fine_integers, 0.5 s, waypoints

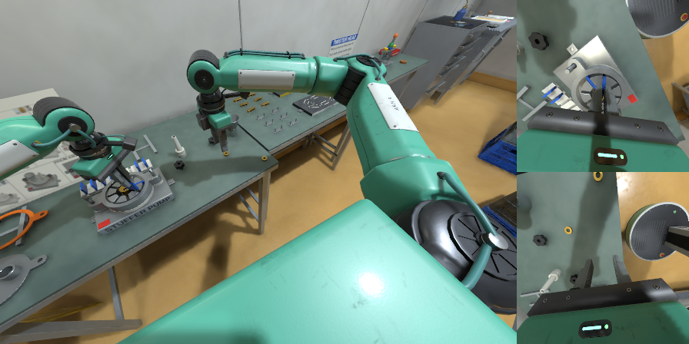R 547 -131 161, 0 0 -100, -99 -14 0, 38. L 571 159 116, 0 0 -100, -80 60 0, 5. Base. Camera 124 -37 522, 56 -31 -77, -48 -88 0
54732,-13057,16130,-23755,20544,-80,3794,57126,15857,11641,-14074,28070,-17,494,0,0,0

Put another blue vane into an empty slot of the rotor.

54733,-13061,16133,-23759,20548,-86,3794,56992,15933,10878,-14031,27981,-248,0,-9,0,1
